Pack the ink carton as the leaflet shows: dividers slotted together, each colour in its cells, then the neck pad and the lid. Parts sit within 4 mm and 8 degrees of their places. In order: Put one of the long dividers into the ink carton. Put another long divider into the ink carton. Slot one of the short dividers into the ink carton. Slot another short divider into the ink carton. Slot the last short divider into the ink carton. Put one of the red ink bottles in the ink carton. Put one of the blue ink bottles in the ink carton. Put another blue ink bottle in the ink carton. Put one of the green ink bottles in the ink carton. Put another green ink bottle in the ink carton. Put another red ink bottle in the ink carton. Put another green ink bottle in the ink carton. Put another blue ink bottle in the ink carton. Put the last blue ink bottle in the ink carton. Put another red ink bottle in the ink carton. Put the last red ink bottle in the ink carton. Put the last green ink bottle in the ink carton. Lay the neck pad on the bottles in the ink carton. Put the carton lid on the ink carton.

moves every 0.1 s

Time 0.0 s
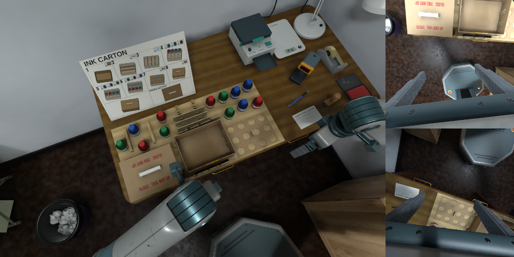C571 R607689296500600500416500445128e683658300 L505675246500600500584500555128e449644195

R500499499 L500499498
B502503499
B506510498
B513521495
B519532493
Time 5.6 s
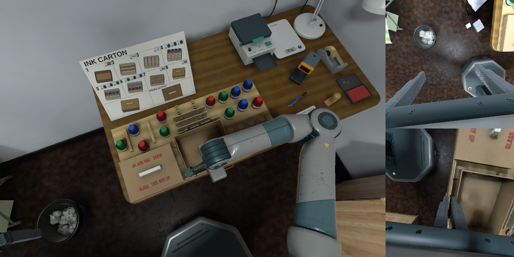C571 R522721280501600500463501593008e603663301 L381675221500600500589500546128e359636144

hold
hold
R501499499 L502498499
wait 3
R504505500500501500500
R506511500
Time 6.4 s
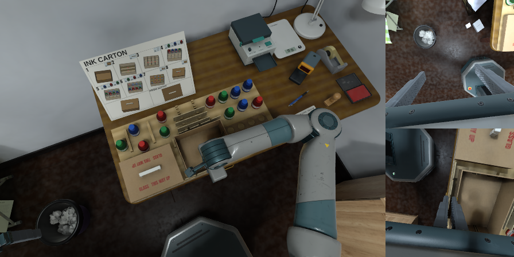C571 R523722280501600500463500593008e604663301 L381675220500600500589500546128e359636144

R506518500
R503520500
R501520500
R500517500
R500512501
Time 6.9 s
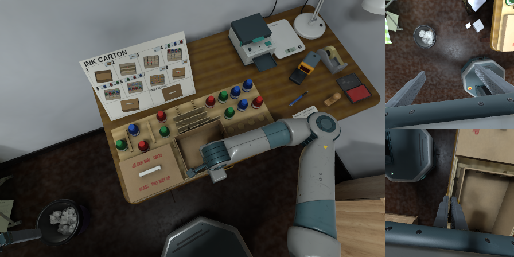C571 R523729281501600499463501593008e606668300 L381675220500600500589500546128e359636144

R500508500e502501500
hold
hold
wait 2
R501501500
R501504500
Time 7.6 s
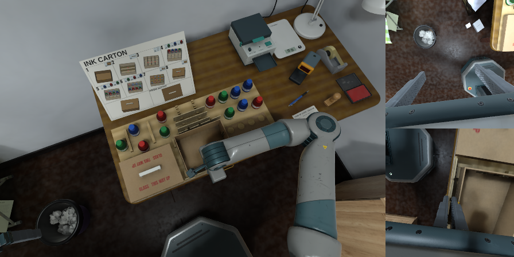C571 R523731281500600500463501593008e606668300 L381675220500600500589500546128e359635144

R500507500
R500508500
R500509500
R501509500501500501500
hold
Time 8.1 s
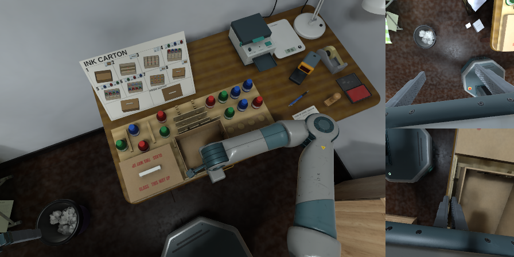C571 R523735281500600500463500593008e606670299 L381675220500600500589500546128e359635144

R501503499
hold
R501500499500500500492
hold
hold
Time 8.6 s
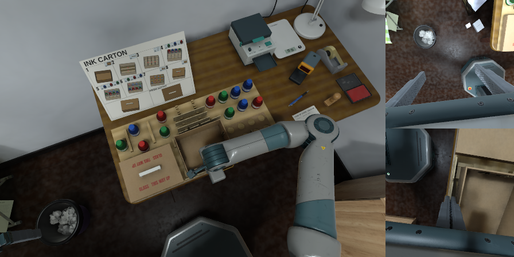C571 R523736281500600500463500593002e606670299 L381675220500600500589500546128e359635144

hold
R501497500
R500486500
R500471500
R500457499
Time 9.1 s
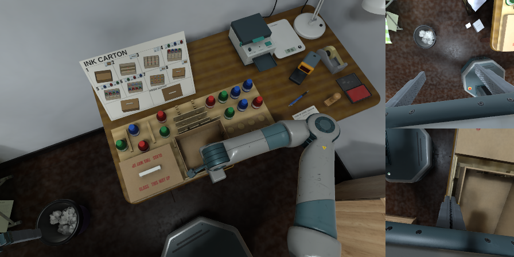C571 R523734281500600500463500593002e606668299 L381675220500600500589500546128e359635144

R501448500
R501446502
R500449508
R499469527
R497490544e502492500
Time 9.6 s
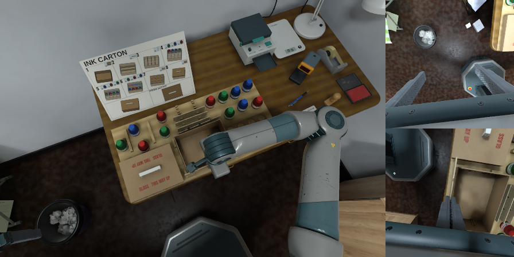C571 R523713283500600500463500593002e605658301 L381675220500600500589500546128e359635144

R498505549
R498508542
R499505526
R500502512 L501498499
hold
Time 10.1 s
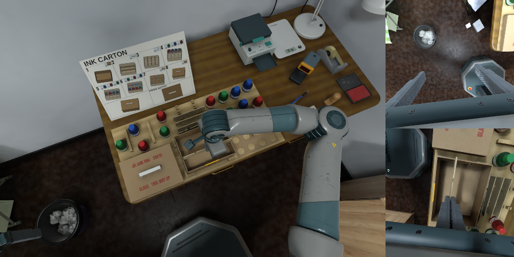C571 R522714299500600500463500593002e606658301 L381675221500600500589500546128e359636144

hold
R501500500500501500500
hold
hold
R501501499499500503500
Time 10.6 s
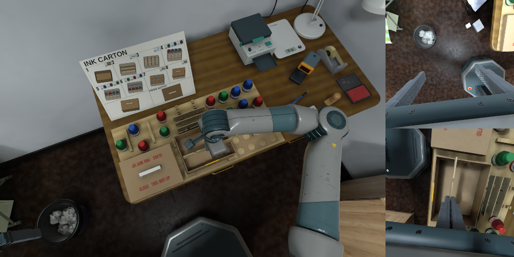C571 R522714300500600500464500593002e606658301 L381675221500600500589500546128e359635144

R500503499498500505500
R500505499498500505500
R501506500
R502506500
R503506501
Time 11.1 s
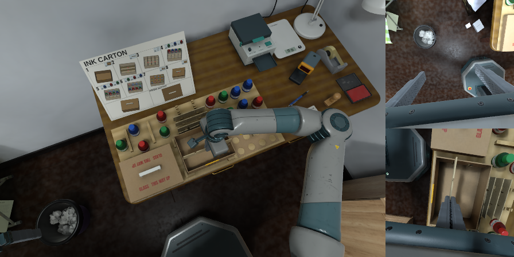C571 R522716300495600498464500593002e609660299 L382675221500600500589500546128e359635144

R503505500501500499500
R501504500501500497500
R500505499502500496500
R499508499502500496500
R499514498
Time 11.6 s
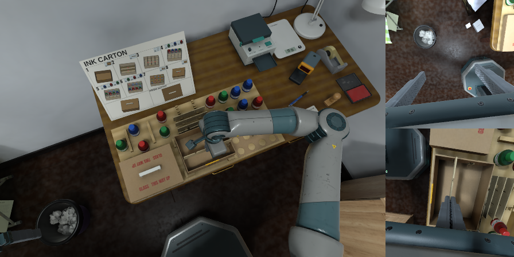C571 R522719300499600500464500593002e607661300 L381675221500600500589500546128e359635144

R499519498
R500524499
R501527499
R501528500
R501526500
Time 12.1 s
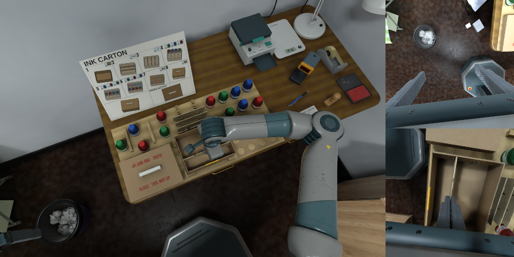C571 R522729300500600500464500593002e607666300 L381675221500600500589500546128e359635144

R501520499
R501514499
hold
R500503500500500500515
R500501500500500500507
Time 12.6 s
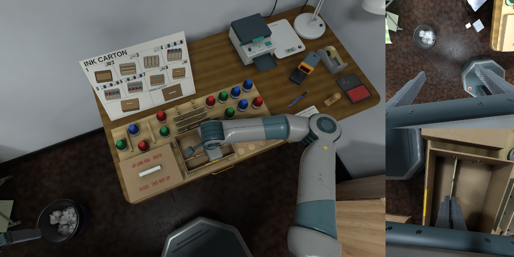C571 R522735300500600500464500593017e607669299 L381675221500600500589500546128e359635144

hold
hold
R501499499
hold
hold
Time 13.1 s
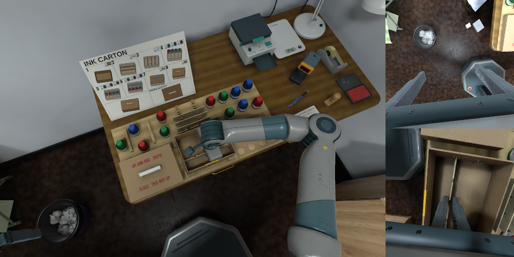C571 R522735300500600500464500593008e607669299 L381675221500600500589500546128e359636144

hold
hold
R501487500
R501474501
R502461506
R505458514500499500505e500475503
